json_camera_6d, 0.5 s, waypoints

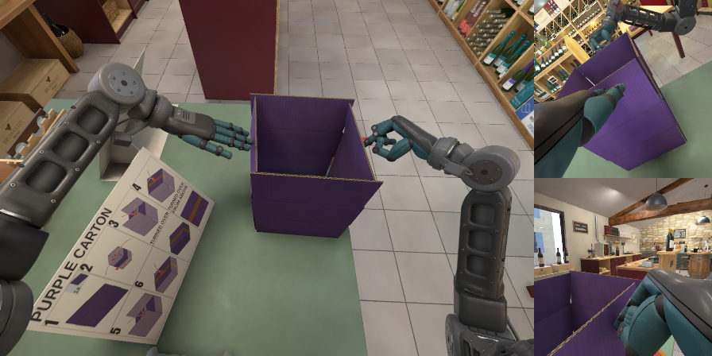R 230 -78 558, -68 21 70, -14 -98 16, 0, tips 21 44 80, 18 45 124, 6 43 74, -10 40 66. L -141 -52 568, 6 52 85, -99 15 -2, 29, tips 56 -104 74, 27 -144 97, 4 -153 103, -18 -145 98. Base. Head -25 58. Camera 753, 0 -53 -85
{"right": {"position": [0.230, -0.078, 0.558], "rotation": [-0.719, -0.012, -0.695, -0.140, -0.977, 0.162], "gripper": 0.000, "thumb": [0.021, 0.044, 0.080], "index": [0.018, 0.045, 0.124], "middle": [0.006, 0.043, 0.074], "ring": [-0.010, 0.040, 0.066]}, "left": {"position": [-0.141, -0.052, 0.568], "rotation": [0.133, 0.842, -0.524, -0.989, 0.145, -0.018], "gripper": 0.029, "thumb": [0.056, -0.104, 0.074], "index": [0.027, -0.144, 0.097], "middle": [0.004, -0.153, 0.103], "ring": [-0.018, -0.145, 0.098]}, "base": [0.000, 0.000, 0.000], "head": [-0.437, 1.014]}

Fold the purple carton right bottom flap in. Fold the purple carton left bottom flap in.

{"right": {"position": [0.207, -0.075, 0.563], "rotation": [-0.718, -0.011, -0.696, -0.140, -0.977, 0.161], "gripper": 0.000, "thumb": [0.021, 0.044, 0.080], "index": [0.017, 0.049, 0.125], "middle": [0.006, 0.043, 0.074], "ring": [-0.010, 0.040, 0.066]}, "left": {"position": [-0.117, -0.049, 0.573], "rotation": [0.132, 0.842, -0.523, -0.990, 0.143, -0.018], "gripper": 0.030, "thumb": [0.055, -0.103, 0.075], "index": [0.027, -0.143, 0.096], "middle": [0.004, -0.155, 0.100], "ring": [-0.018, -0.144, 0.097]}, "base": [0.000, 0.000, 0.000], "head": [-0.436, 1.014]}
